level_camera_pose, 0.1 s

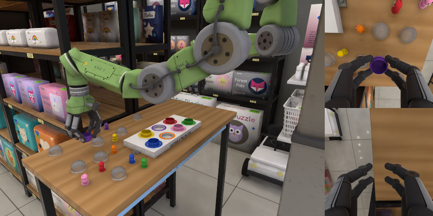R 193 322 1199, 0 100 0, -61 0 -79, 27, tips 18 -22 147, 18 21 147, -18 22 147, -18 -22 147. L -275 338 688, -1 100 0, -61 0 -79, 26, tips 19 21 146, 18 -21 146, -18 -22 146, -18 22 146. Base. Camera 403, -1 33 94, 100 2 0
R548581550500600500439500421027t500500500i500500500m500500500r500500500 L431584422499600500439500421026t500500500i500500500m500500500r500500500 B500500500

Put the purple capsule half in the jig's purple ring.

Rm500499500 L443583429500600500439500421011t500496499i500505499m500506499r500495499
